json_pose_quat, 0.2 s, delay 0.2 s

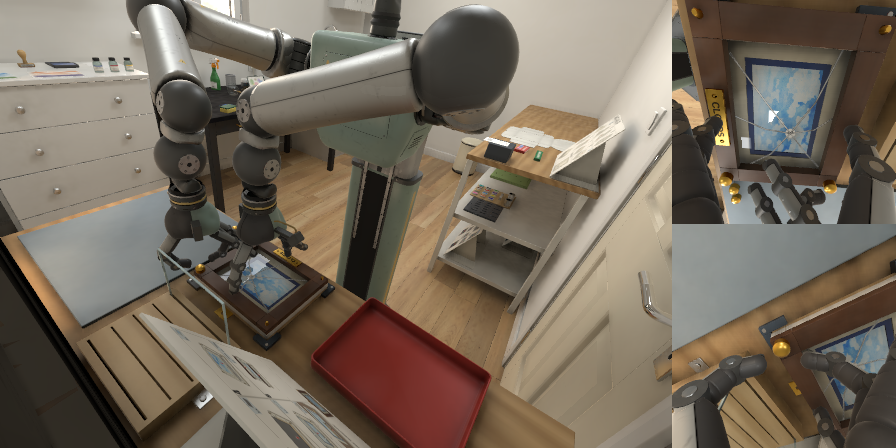R 530 -67 55, 0 -1 -100, -93 38 0, 31, tips 0 -25 129, 23 103 129, 0 23 131, -23 103 129. L 454 37 61, -2 0 -100, 100 0 -2, 126, tips 0 73 145, 23 -99 132, 0 -71 147, -23 -100 131. Base. Camera 763 404 498, -69 -46 -56, -60 79 11
{"right": {"position": [0.530, -0.067, 0.055], "rotation": [0.005, 0.558, -0.830, 0.005], "gripper": 0.031, "thumb": [0.000, -0.025, 0.129], "index": [0.023, 0.103, 0.129], "middle": [0.000, 0.023, 0.131], "ring": [-0.023, 0.103, 0.129]}, "left": {"position": [0.454, 0.037, 0.061], "rotation": [0.007, -0.706, -0.709, 0.009], "gripper": 0.126, "thumb": [0.000, 0.073, 0.145], "index": [0.023, -0.099, 0.132], "middle": [0.000, -0.071, 0.147], "ring": [-0.023, -0.100, 0.131]}, "base": [0.000, 0.000, 0.000]}

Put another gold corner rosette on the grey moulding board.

{"right": {"position": [0.531, -0.067, 0.052], "rotation": [0.004, 0.559, -0.829, 0.004], "gripper": 0.028, "thumb": [0.000, -0.022, 0.129], "middle": [0.000, 0.020, 0.131], "ring": [-0.023, 0.102, 0.129]}, "left": {"position": [0.454, 0.036, 0.059], "index": [0.023, -0.102, 0.129], "ring": [-0.023, -0.104, 0.128]}}
